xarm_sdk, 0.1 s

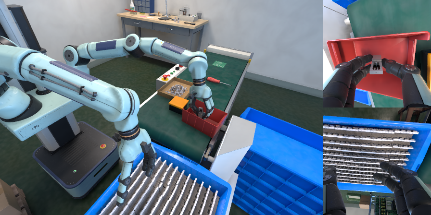R 815 -96 858, 26 -2 -97, 0 100 -2, 102, tips 0 -116 162, 15 16 178, -15 0 171. L 867 351 824, 29 -4 -96, -95 14 -29, 18, tips 0 20 176, 15 -20 178, -15 -20 178. Camera 998 -307 1381, -39 67 -64, 85 53 3
right.set_servo_cartesian([815.4, -95.9, 857.6, -178.9, 14.9, -179.5])
right.set_gripper_position(569)
right.move_thumb(0.0, -116.1, 162.4)
right.move_index(15.2, 16.4, 177.7)
right.move_middle(-15.2, 0.4, 171.0)
left.set_servo_cartesian([867.0, 350.9, 824.5, -163.0, 0.0, -98.5])
left.set_gripper_position(100)
left.move_thumb(0.0, 20.5, 176.4)
left.move_index(15.2, -19.6, 178.0)
left.move_middle(-15.2, -20.3, 178.2)

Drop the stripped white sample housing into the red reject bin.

right.set_servo_cartesian([815.7, -95.9, 857.6, -178.9, 14.9, -179.5])
right.move_thumb(0.0, -115.5, 162.6)
right.move_index(15.2, 17.0, 177.8)
right.move_middle(-15.2, 0.1, 170.8)
left.set_servo_cartesian([867.2, 351.0, 824.1, -163.0, 0.0, -98.6])
left.set_gripper_position(105)
left.move_thumb(0.0, 21.3, 176.3)
left.move_index(15.2, -20.4, 178.0)
left.move_middle(-15.2, -21.1, 178.1)
